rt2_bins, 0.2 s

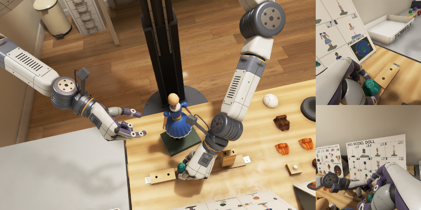R 503 -140 278, -8 82 -57, 100 9 0, 29, tips 15 17 124, 15 77 125, 6 44 74, -10 40 66, -21 39 59. L 580 -45 54, -23 -44 -87, -86 50 -3, 21, tips 15 -21 124, 15 -71 126, 6 -44 69, -10 -40 61, -21 -40 56. Base. Camera 855 -54 861, -57 -3 -82, 16 97 -15

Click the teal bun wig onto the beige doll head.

0 128 128 128 128 128 128 179 128 128 128 128 128 128 128 128 128 128 128 128 128 128 128 128 128 138 128 128 128 238 128 128 128 128 128 128 128 128 126 128 128 127 128 129 127 128 128 128
